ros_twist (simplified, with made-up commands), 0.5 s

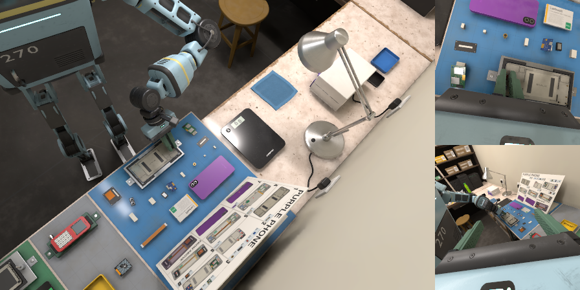R 376 -241 396, 29 92 -27, 95 -31 -2, 110. L 437 231 34, 53 14 -84, 24 -97 -1, 8. Base. Camera 810 57 1027, -28 29 -91, 50 86 12

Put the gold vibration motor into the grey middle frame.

right_twist: {linear: {x: 0.000, y: 0.000, z: 0.000}, angular: {x: 0.00, y: 0.00, z: 0.00}}
right_gripper: {position: 0.110}
left_twist: {linear: {x: 0.003, y: 0.002, z: 0.014}, angular: {x: 0.00, y: 0.00, z: 0.00}}
left_gripper: {position: 0.013}
cmd_vel: {linear: {x: 0.000, y: 0.000}, angular: {z: 0.000}}
